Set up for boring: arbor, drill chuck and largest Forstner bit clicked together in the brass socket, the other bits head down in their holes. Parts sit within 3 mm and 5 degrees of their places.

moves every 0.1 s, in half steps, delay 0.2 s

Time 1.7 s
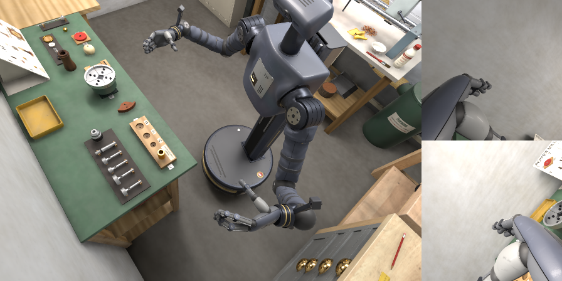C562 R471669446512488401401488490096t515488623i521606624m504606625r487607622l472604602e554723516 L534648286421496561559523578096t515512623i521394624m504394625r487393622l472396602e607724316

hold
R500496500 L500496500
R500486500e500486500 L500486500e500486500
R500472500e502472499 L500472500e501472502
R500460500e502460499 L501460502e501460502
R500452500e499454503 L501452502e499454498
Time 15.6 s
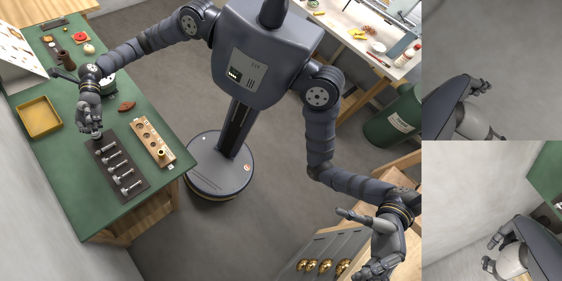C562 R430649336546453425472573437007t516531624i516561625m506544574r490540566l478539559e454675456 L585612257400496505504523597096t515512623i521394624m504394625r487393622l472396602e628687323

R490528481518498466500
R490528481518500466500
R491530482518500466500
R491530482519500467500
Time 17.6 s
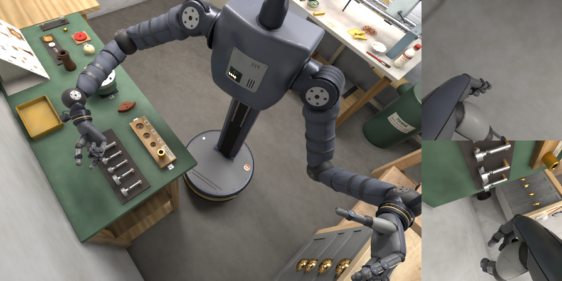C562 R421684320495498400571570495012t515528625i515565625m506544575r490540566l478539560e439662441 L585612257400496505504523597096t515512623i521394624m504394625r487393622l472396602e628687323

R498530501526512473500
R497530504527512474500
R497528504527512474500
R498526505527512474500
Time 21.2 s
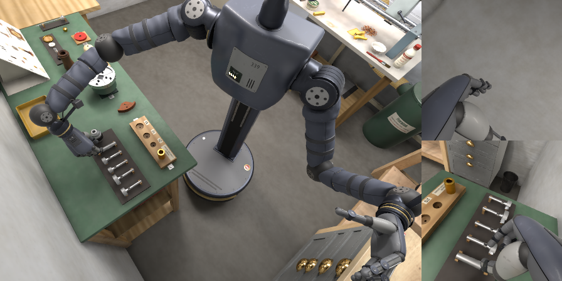C562 R415713351517593534561517423012t515528625i515565625m506544575r490540566l478539560e431649415 L585612257400496505504523597096t515512623i521394624m504394625r487393622l472396602e628687323

hold
R501504502
R499524507
R497548511
R496560513500502500500
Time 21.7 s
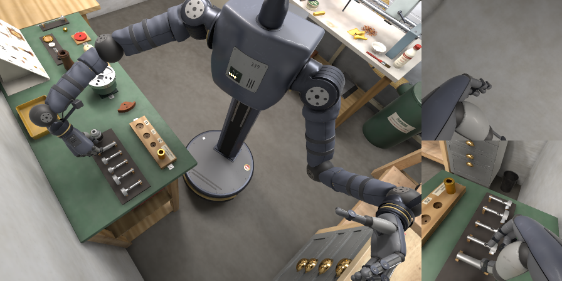C562 R415713351517593534561517423012t515528624i515565625m506544575r490540566l478539560e431649415 L585612257400496505504523597096t515512623i521394624m504394625r487393622l472396602e628687323

R496560513
R497548511
R499536507
R500524504
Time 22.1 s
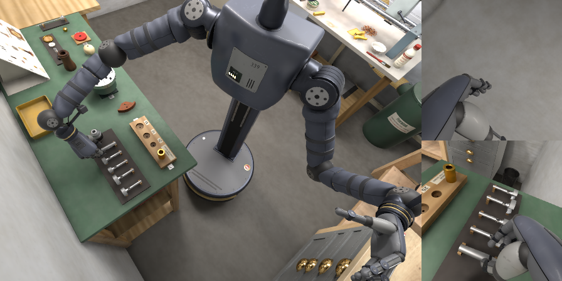C562 R414726354517592534560517422012t515528624i515565625m506544575r490540566l478539560e433653413 L585612257400496505504523597096t515512623i521394624m504394625r487393622l472396602e628687323

R500516504
R499512503
R499508503
hold
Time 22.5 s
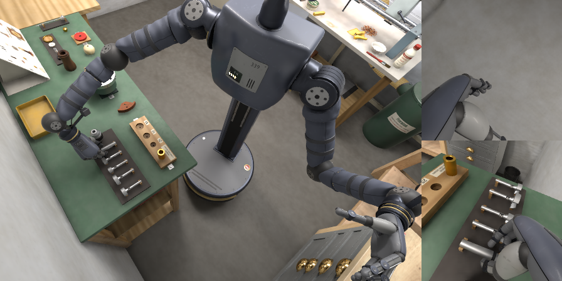C562 R414731355517593534560517422012t515528624i515565625m506544575r490540566l478539560e435655412 L585612257400496505504523597096t515512623i521394624m504394625r487393622l472396602e628687323

hold
Rt500505500i500496500
Rt500506500i500495500
Rt500506500i500495500
Rt500501500i501494500
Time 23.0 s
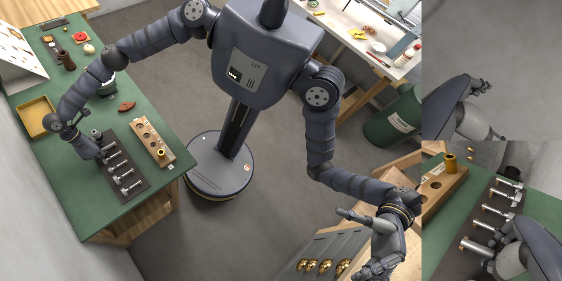C562 R414731355517593534560517422011t515529625i515565626m506544575r490540566l478539560e435656411 L585612257400496505504523597096t515512623i521394624m504394625r487393622l472396602e628687323

Rt500503499i500497499
Rt500509497i501492497m500500498r500500498l501500498
Rt501515495i502488495m500500497r500500497
Rt501516495i502486495l501501497
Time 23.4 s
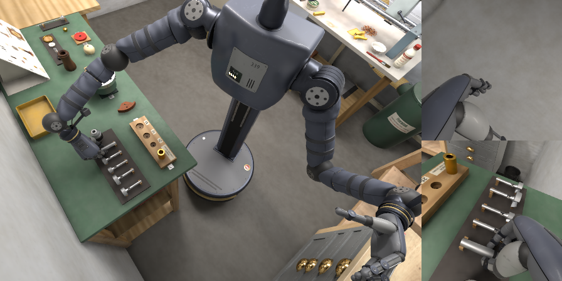C562 R414731355517593534560517422006t515531625i516560626m506544575r490540566l478539560e435656411 L585612257400496505504523597096t515512623i521394624m504394625r487393622l472396602e628687323

Rm500500497r500500497l501500497
R502490499m500500497r500500497l501500497
R502480499498500501500t502515495m500500497r500500497l500500498
R500474500495498503500m500500497r500500497l500500498
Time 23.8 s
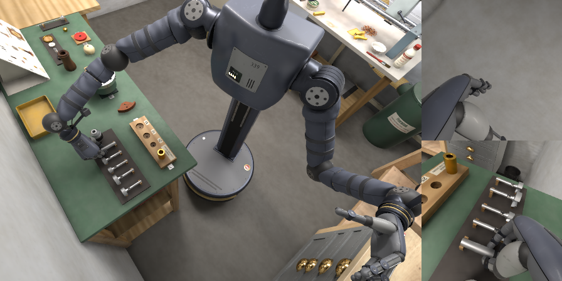C562 R414731355517593534560517422004t515533624i516560625m506544572r490540563l479540557e435656411 L585612257400496505504523597096t515512623i521394624m504394625r487393622l472396602e628687323

R501476502490496503500
R508476503483492507500m500500497r500501497l500501498
R513476504478488509500
R522474504472484510500m500500497l500501498
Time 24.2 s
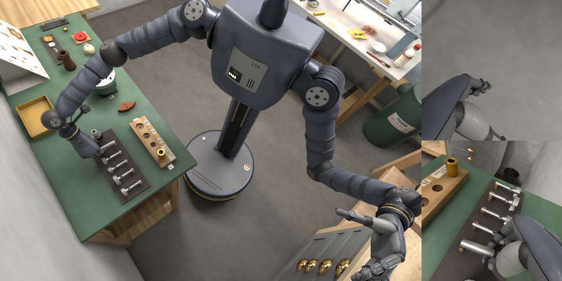C562 R414727355515594531561516422004t515533624i516560625m506544568r490540560l479539554e433654416 L585612257400496505504523597096t515512623i521394624m504394625r487393622l472396602e628687323

R531474504470482511500
R540472504468484512500m500500497r500501499l500501498
R547472503468484512500
R553472502468482512500
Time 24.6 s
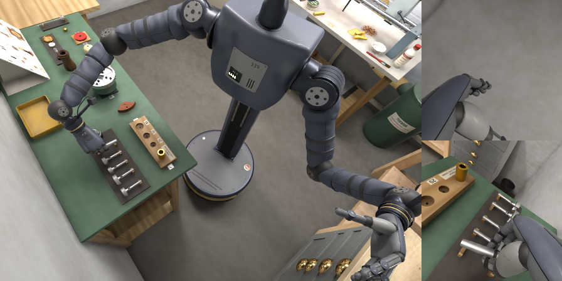C562 R418722355505599513569506428004t515533624i516560625m506545565r490541558l478541552e432652430 L585612257400496505504523597096t515512623i521394624m504394625r487393622l472396602e628687323

R556472503468482512500m500501499r499501499
R559474501468484512500
R562474502468484512500
R565474500470482511500
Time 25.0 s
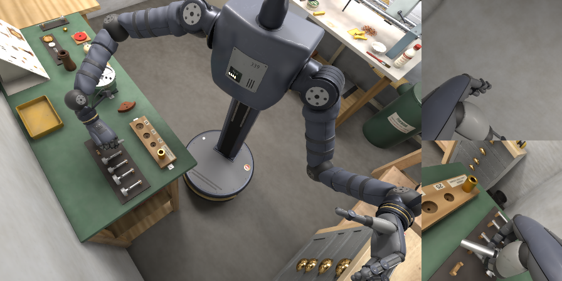C562 R428717354495599489577497436004t515533624i516560625m507545563r490542557l478541551e432649444 L585612257400496505504523597096t515512623i521394624m504394625r487393622l472396602e628687323

R565474500470482511500
R565476500468484512500
R566478501468484512500
R566478501468482512500
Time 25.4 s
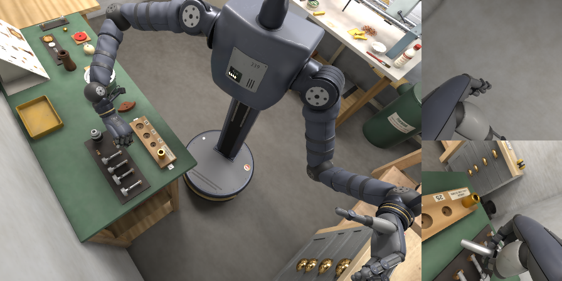C562 R442711353489593466585492448005t515533624i516560625m507545562r490542556l478541551e434645454 L585612257400496505504523597096t515512623i521394624m504394625r487393622l472396602e628687323

R564480501468482512500
R561482500468482512500
R559484501468482512500
R556488500468484512500
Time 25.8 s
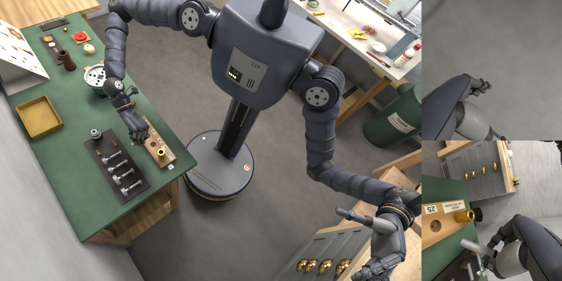C562 R456706353486581444592489462005t515533624i516560625m507545562r490542556l478541551e436641461 L585612257400496505504523597096t515512623i521394624m504394625r487393622l472396602e628687323

R552490500468484512500
R545494499468482512500
R540498499469482514500
R532504501471482513500
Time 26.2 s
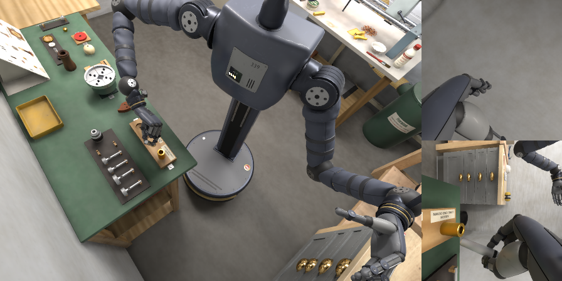C562 R468702352487564425596491475005t515533624i516560625m507545562r490542556l478541551e438642464 L585612257400496505504523597096t515512623i521394624m504394625r487393622l472396602e628687323

R525506500473484512500
R514508502474486511500
R507510501478488509500
R503512501485492506500
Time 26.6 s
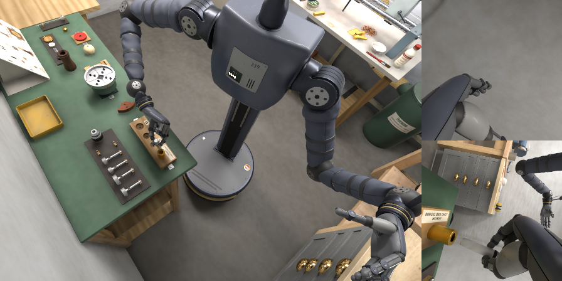C562 R475702351492546411599496489005t515533624i516560625m507545562r490542556l478541551e443650468 L585612257400496505504523597096t515512623i521394624m504394625r487393622l472396602e628687323

R503512501490496503500
R503508501496498502500
R500502500
hold
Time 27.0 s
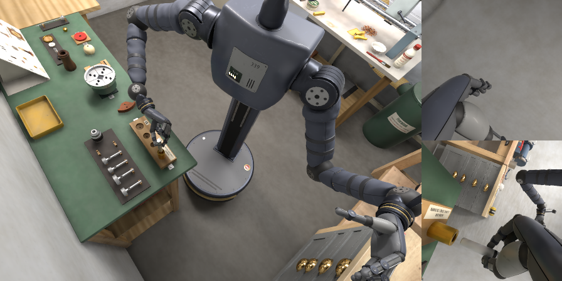C562 R476704351496534406600499496005t515533624i516560625m507545562r490542556l478541551e448657470 L585612257400496505504523597096t515512623i521394624m504394625r487393622l472396602e628687323

hold
R500506500
R500514500
R500520500
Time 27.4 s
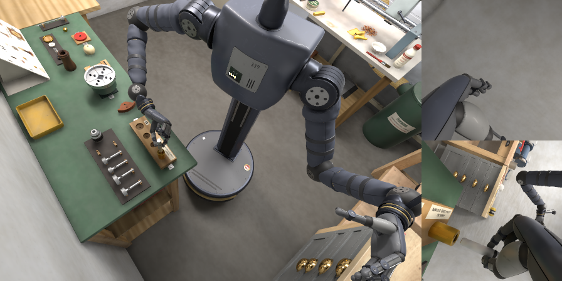C562 R476705351496534406600500496005t515533624i516560625m507545562r490542556l478541551e448657469 L585612257400496505504523597096t515512623i521394624m504394625r487393622l472396602e628687323

R500526500
R503530501
R501532502
R500532500
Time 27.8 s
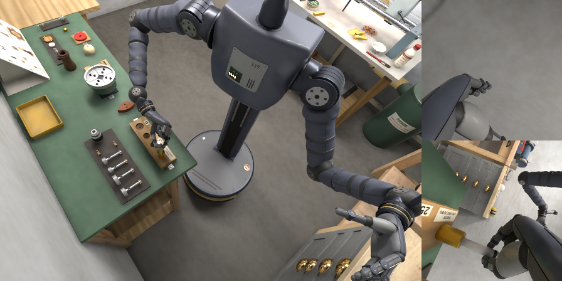C562 R476708351496534406600500496005t515533624i516560625m507545562r490542556l478541551e450660469 L585612257400496505504523597096t515512623i521394624m504394625r487393622l472396602e628687323

R500530500
R500524500
R500516500503500501500
R500508500
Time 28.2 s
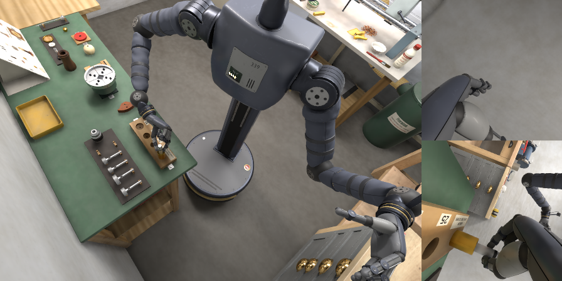C562 R476716351496534406600500496005t515533624i516560625m507545562r490542556l478541551e453665468 L585612257400496505504523597096t515512623i521394624m504394625r487393622l472396602e628687323

R500504500
hold
hold
R500500500
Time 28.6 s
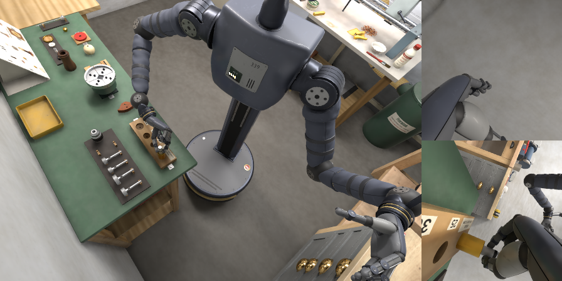C562 R476718351496535406600500496005t516533624i516560625m507545562r490542556l478541551e453666467 L585612257400496505504523597096t515512623i521394624m504394625r487393622l472396602e628687323

hold
Rt501510497i502490497r500501500
R500498500t500504499i500496499
R500496500t500499500i500501500r500499500
Rt500498500i500502500r500499500
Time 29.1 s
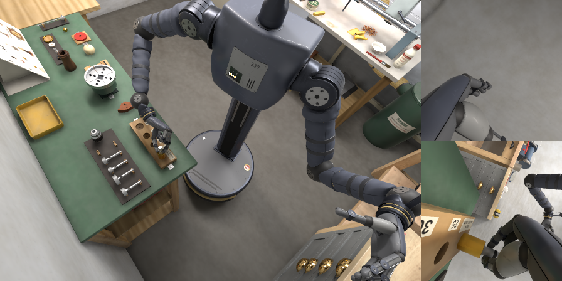C562 R476718351496535406600500496005t516533624i516560625m507545562r490542556l478541551e453666467 L585612257400496505504523597096t515512623i521394624m504394625r487393622l472396602e628687323

R500494500502500499500t500497500i500503500
R500488500515500499500t500496500i500504500
R501482497530498500500i499504500m500499505r500500503l500499503
R500478496538498498500t500497500m500498507r500499504
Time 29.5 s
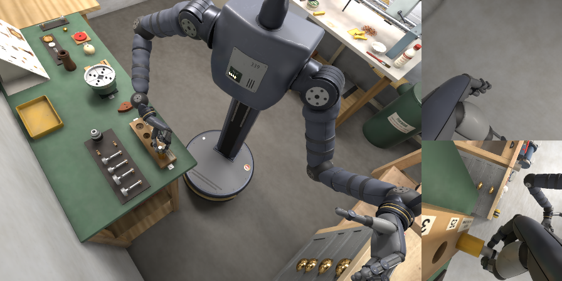C562 R476718351496536407600500496009t516531624i516562626m507545562r490542556l478541551e453665467 L585612257400496505504523597096t515512623i521394624m504394625r487393622l472396602e628687323

R498478496539500497500m500497506r500499508l501498506e450450465
R499480498539500497500m500500505l501499503
R502482499538500498500m500500505
R500488500524502499500m500501504r500500502l500500502
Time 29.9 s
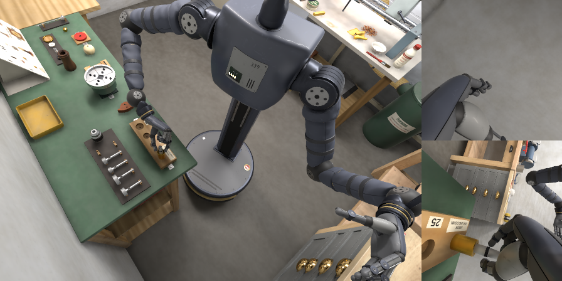C562 R476714351497557418600500497013t516527624i515567626m507543568r490541561l478540554e441654461 L585612257400496505504523597096t515512623i521394624m504394625r487393622l472396602e628687323

Rl500500503
R500500500502500499500m499500502r500500501l500500502
Rt500504500i501495500r500500501l501500502
Rt500505500i501494500
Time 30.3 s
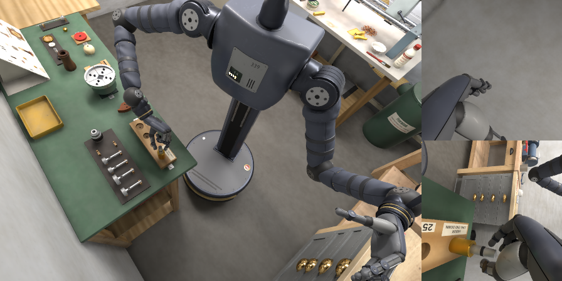C562 R476712351497571429600500496014t515527624i515567626m507543573r490540565l478539557e438651456 L585612257400496505504523597096t515512623i521394624m504394625r487393622l472396602e628687323

Ri500494500
Rt499504500i500494500
Rt499504500i500494500
Rt499504500i500497500
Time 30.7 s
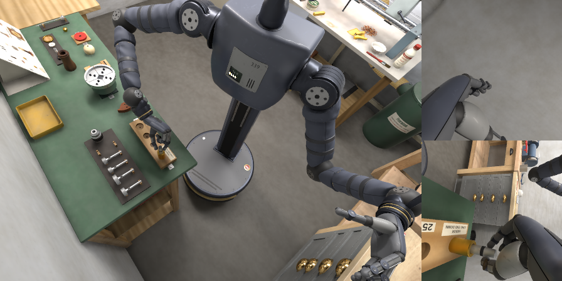C562 R476712351497571429600500496007t516531624i516562626m506543574r490540566l479539559e438651456 L585612257400496505504523597096t515512623i521394624m504394625r487393622l472396602e628687323

Rt502518494i503481493m500500498r500500498l500500499
Rt505535483i508465480m501500497r500500497l500500497
Rt507547470i511454466
R498508501m500500497r500500497l501500497
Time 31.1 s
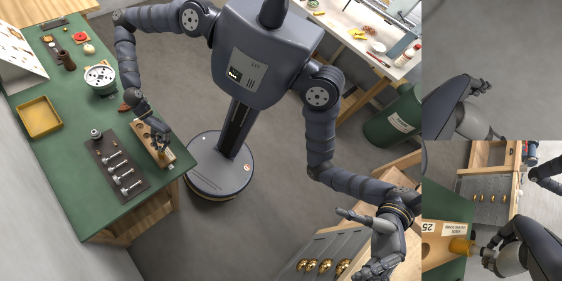C562 R476712351497571429600500496003t515533625i516559626m506543574r490540566l479539559e438651456 L585612257400496505504523597096t515512623i521394624m504394625r487393622l472396602e628687323

R497514504499500498500t507547470i511454466m500500497r500500497l501501498
R497520504500500496500t508543473i512451465m500500497l501501498
R498526505t508541474i512449464m500500497r500500497l500500498
R498532505503500496500t509542473i512450466m500500497l500500498
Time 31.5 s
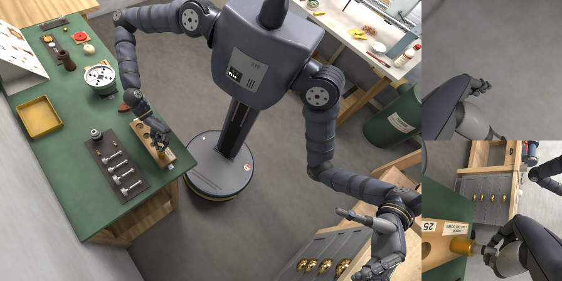C562 R476713351498570429600500496000t514538623i515561626m506543570r490540562l479540556e438651456 L586612257400496505504523597096t515512623i521394624m504394625r487393622l472396602e628687323

R498534505
R500532504m500500497r500501497l500501498
hold
R504520503
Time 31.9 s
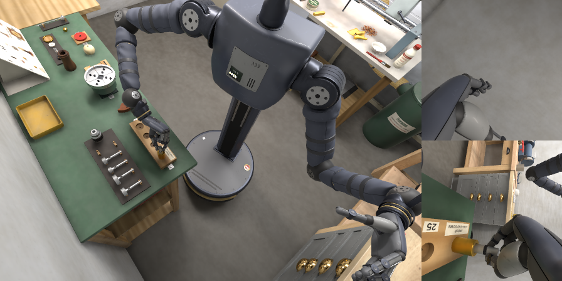C562 R475714351499569428600497496000t512539622i515562626m507544567r490540559l479540553e439652457 L586612258400496505504523597096t515512623i521394624m504394625r487393622l472396602e628687323

R505510502505498504500m500501498r500501499l500501499
R507504501505498506500
R507498501
Rt509541473m500501499r499501499
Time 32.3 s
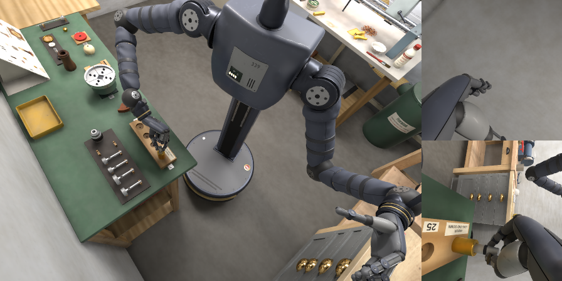C562 R475714351499569428600497496000t512540622i515563626m507544565r490541557l479541552e438652457 L586612257400496505504523597096t515512623i521394624m504394625r487393622l472396602e628687323

R507500501501500502500
hold
hold
R507496501
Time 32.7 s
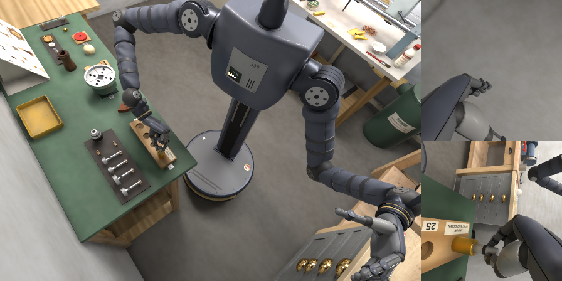C562 R475713351498571429600499496000t513539622i515562626m507545563r490542556l478542551e438651456 L585612257400496505504523597096t515512623i521394624m504394625r487393622l472396602e628687323

R507492501501498502500
hold
hold
R507494501498500501500
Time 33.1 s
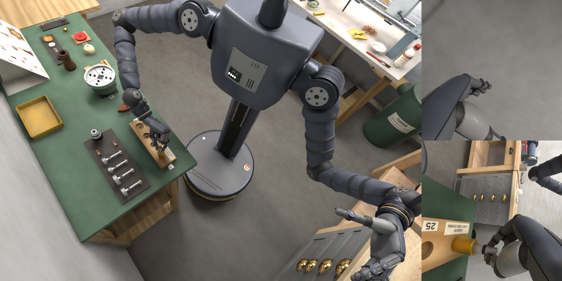C562 R475713351497571429600500496000t514539622i515562626m507545563r490542556l478542551e438651456 L585612257400496505504523597096t515512623i521394624m504394625r487393622l472396602e628687323

hold
hold
R507496501t505533482i509459478
Rt501512495i502485495
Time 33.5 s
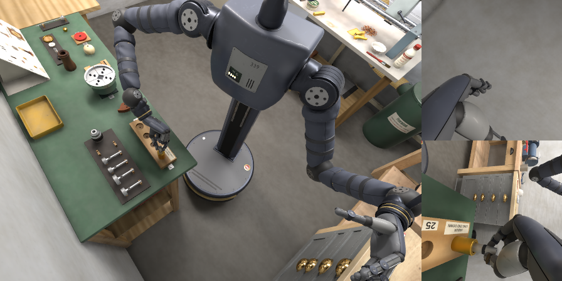C562 R475713351497571429600500496000t514539622i515562626m507545563r490542556l478542551e438651456 L585612257400496505504523597096t515512623i521394624m504394625r487393622l472396602e628687323

Rt500499500i500501500
Rt500499500i500503500
R504490503t500499499i500505500
R502482508t500499499i500505500
R502472512t500493500i499505500m500499505r500500503l501498502
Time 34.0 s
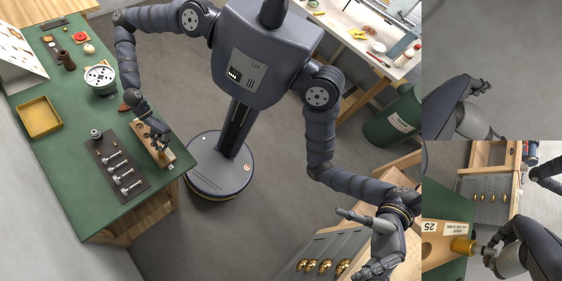C562 R476713351497571429600500496005t514534623i515563626m507545563r490542556l478542551e438651456 L585612257400496505504523597096t515512623i521394624m504394625r487393622l472396602e628687323

R500466513t501491501i500502500m500499506r500499504l500499503
R489456501496504502500t501493502m500500506r500500505l501498506
R474450484494508501500t501494501i500503500m500498505r500500504
R451450462490514503500t500488501i500511500m500498504r500500504l500500503
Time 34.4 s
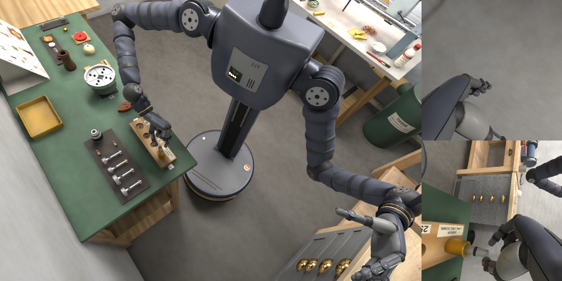C562 R476707353497570429600500496013t514529623i515568626m507544566r490542559l478540553e437647459 L585612257400496505504523597096t515512623i521394624m504394625r487393622l472396602e628687323

R429454451488522504500t500486500i500514500m499499504r500500502l500500502
R411466456488530502500t500489500m499501503r500500502l500500502
R400480469489534501500
R394498492493536499500r500499501
